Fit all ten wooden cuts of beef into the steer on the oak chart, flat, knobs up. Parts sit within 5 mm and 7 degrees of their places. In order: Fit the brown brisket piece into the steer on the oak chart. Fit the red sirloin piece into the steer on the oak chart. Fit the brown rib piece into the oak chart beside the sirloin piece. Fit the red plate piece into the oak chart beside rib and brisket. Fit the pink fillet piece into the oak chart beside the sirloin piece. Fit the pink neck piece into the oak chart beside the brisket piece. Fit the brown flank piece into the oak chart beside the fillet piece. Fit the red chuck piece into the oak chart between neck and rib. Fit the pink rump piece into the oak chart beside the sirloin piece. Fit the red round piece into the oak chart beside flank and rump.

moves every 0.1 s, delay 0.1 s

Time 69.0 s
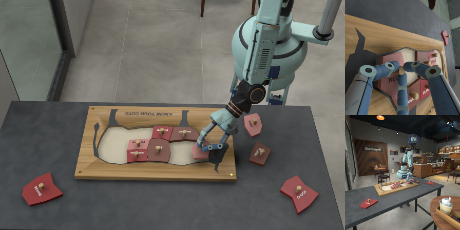C548 R523788471435562456426462556012t500485647i510505646m486508647e577673540

Ri496498498m506494496
hold
R501501500501500502500i498499499m506493496
R502502500501500503500
R501504499
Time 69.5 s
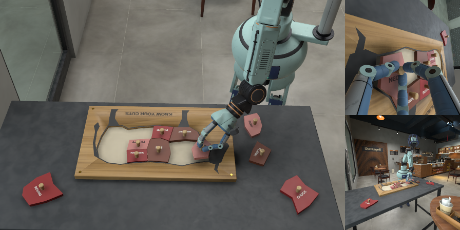C548 R523788471434561456427461555011t500485646i509505645m486508646e577674540

R500505500500499501500
R500505500
R500505500
R500505500
R500504500
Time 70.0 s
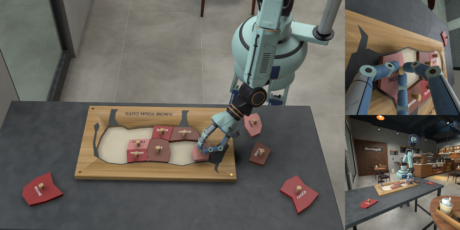C548 R523791471434560456427459555011t500485646i509505645m486508646e577676538

R500504500
R500504500
R500503500
R500502500
hold
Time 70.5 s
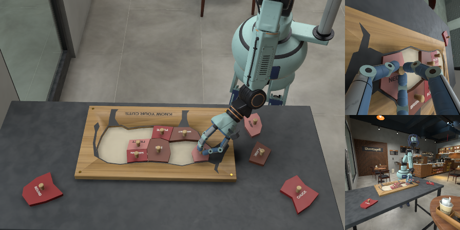C548 R523793471434560455427459555011t500485646i509505645m486508646e577677537

hold
Rt500505498i499500500m505494498
R500499501t500502499m502498499
Rt500499500i501501500m499501500
R500497500t500497500i503502500m497501500
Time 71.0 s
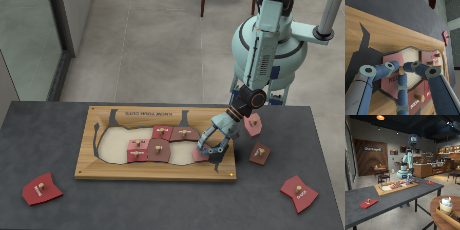C548 R524793471434560455427459555013t500484647i509505645m485509647e577677537

R500492500t500495500i505503500m496502500
R502487500t500493500i508505501m494503500
R511485501500497500500t500495500i508504502m497502500
R522485502500493500500t500498500
R535489503500488500500i503502501
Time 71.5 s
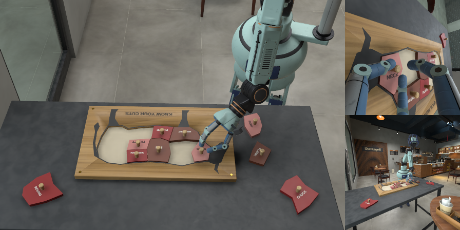C548 R527787472435560453425459552028t500477647i517510646m480512647e578673540

R545494503499484500500i502501500
R548498504499483500500
R548500504499483500500
R549501504499483500500
R550501503499483500500
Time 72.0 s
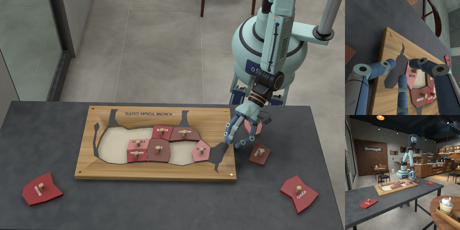C548 R552785473451559436413460529029t500477647i520511646m480512647e586666544

R546502503499484500500
R540503503500486500500
R532505502500489500500
R525506501499491500500
R516507501499494499500
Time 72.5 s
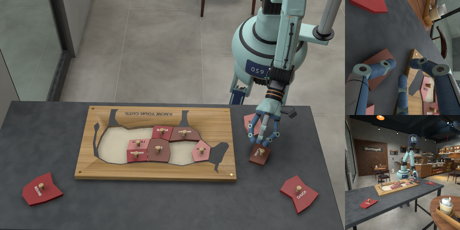C548 R574786475468558425409459507029t500477647i520511646m480512647e592665544

R509506501500496499500
hold
R501501500
hold
hold
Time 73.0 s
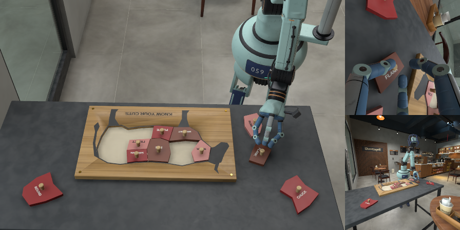C548 R578788475473558423408460502029t500477647i520511646m480512647e593666542

R498503496
R497507493
R498513493
R499517495
R499514497
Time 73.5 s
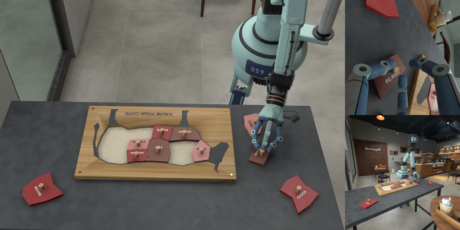C548 R577792473473558423408460502029t500477647i520511646m480512647e592669540

R500510499
R500505501
hold
hold
hold
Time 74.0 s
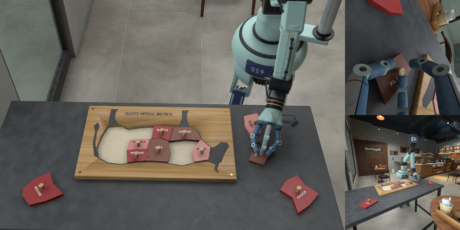C548 R577796472473558423408460502029t500477647i520511646m480512647e592674536

Rt500505500i496498500m505497500
hold
Rt500505500i496498500m505497500
Rt500505500i496498500m505497500
Rt500505500i496498500
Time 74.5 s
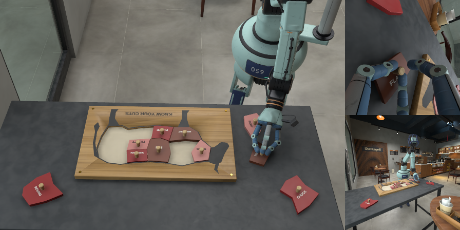C548 R577796472473558423408460502019t500483647i515509647m485509647e592674536

Rt500501500i498499500m502498499
Rt500504498i497498498m506496496
Rt500507496i493496496m510493494
R500496500
R500490500t500507497
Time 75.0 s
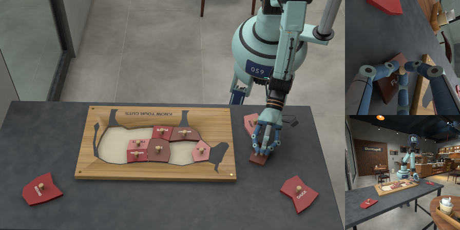C548 R577795472473558423408460502012t500485646i510506644m488509647e592673537

R496482501500501500500m508492496
R488475503500503500500t500507497
R475473505500507500500t500505498i499500500m505493497
R462478507500510500500
R454484508500512500500
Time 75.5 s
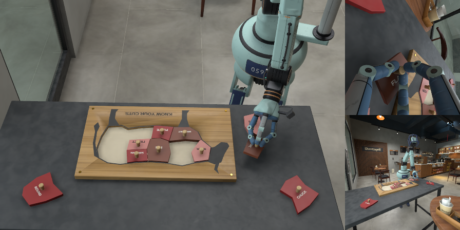C548 R566783474466558426409460511012t500484647i510506644m488509647e589663546

R451489509500513500500m505493497
R450491509500514500500t500507497m506492496
R450494509500514500500i498499499m506491496
R449497510500514501500t500508497i497498499m507491495
R449498510500514501500
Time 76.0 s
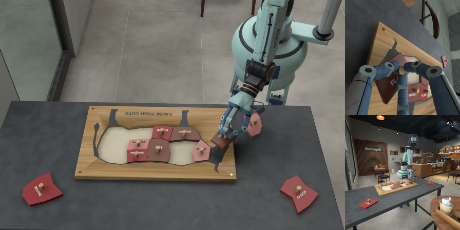C548 R541779479450558436414461531012t500484647i509506644m487508647e582661550

R449499509500514500500i498499499
R449499509500514500500
R449500510500514500500
R450501510500514500500
R450501509500514501500
